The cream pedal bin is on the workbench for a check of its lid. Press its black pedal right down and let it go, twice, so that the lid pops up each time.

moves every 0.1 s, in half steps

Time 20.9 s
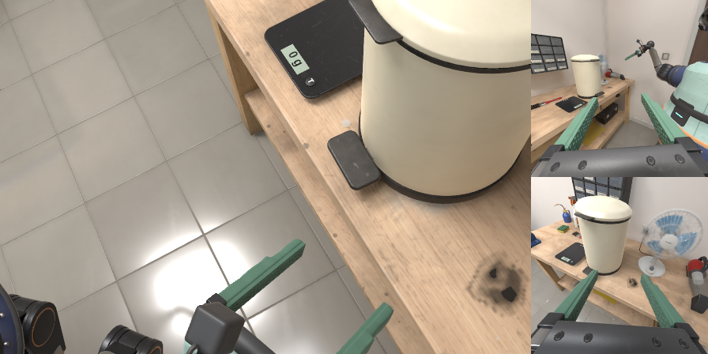C564 R503625285557550565576496436080e450657216 L353628388586507449450491414080e272668370

R500500500500500500489
R501510510498502502500
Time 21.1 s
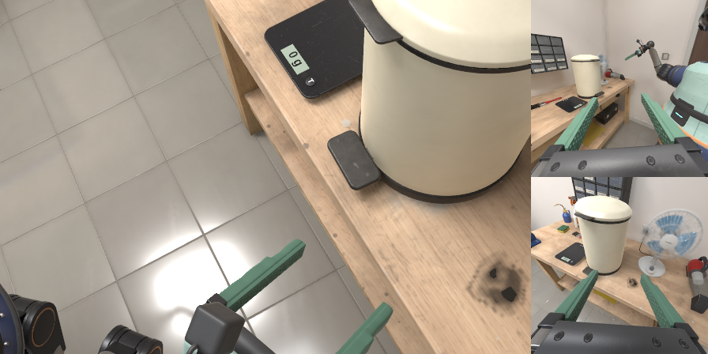C564 R503625285557550565576496436075e450657216 L353628388586507449450491414080e272668370

R502524528497502505478
R501540548493504509500
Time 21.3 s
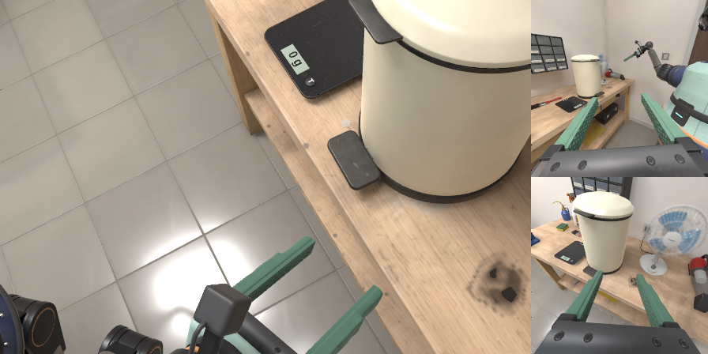C564 R503629289557553563576497435058e450657216 L353628388586507449450491414080e272668370

R501554564489506512484
R501560577488508514500
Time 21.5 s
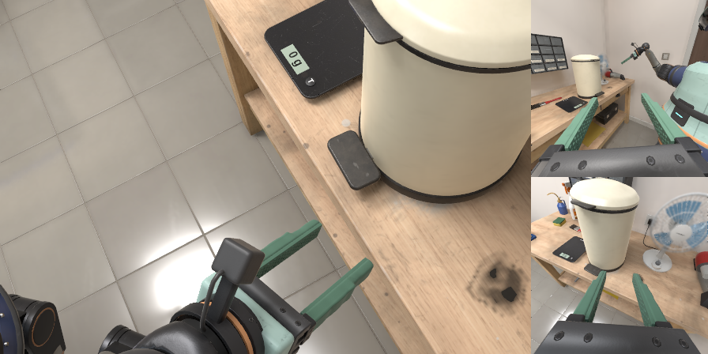C564 R503635296556559559574497433045e451654216 L353628388586507449450491414080e272668370

R497562583488508516486e538470527
R496564585488508516500e546470538
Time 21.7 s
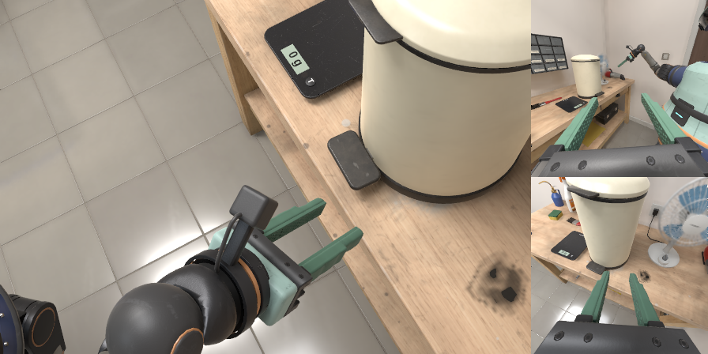C564 R503642305554564555572499431034e455651219 L353628388586507449450491414080e272668370

R498564585488508514487
R498564587488508514500
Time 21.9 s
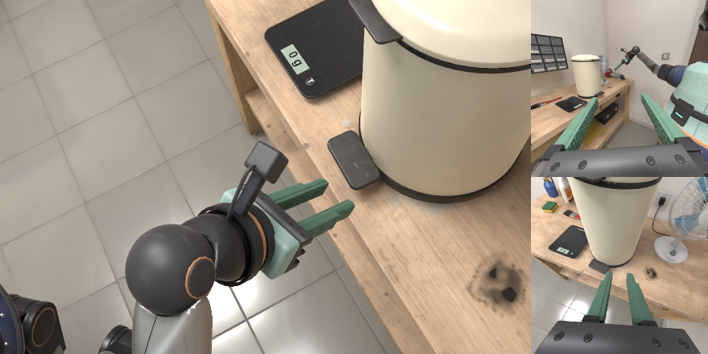C564 R502649315552570550570499429023e461647224 L353628388586507449450491414080e272668370

R498564585488508516474
R497568583488508516500
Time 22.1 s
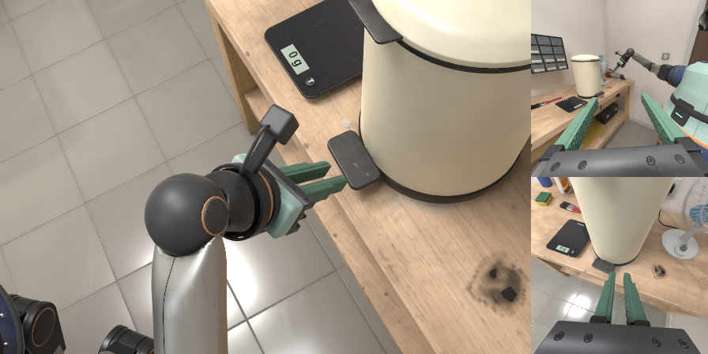C564 R502657324549575544568500426010e466643231 L353628388586507449450491414080e272668370

R499568581488508516500
R503570578488508516500
